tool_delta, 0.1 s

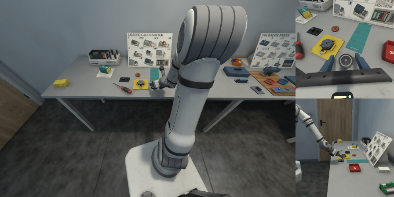R 56 511 596, -36 64 68, 88 -1 48, 68. Base. Camera 567, 0 76 65, 100 0 0

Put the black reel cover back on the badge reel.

R498501500499500500500 B500500500
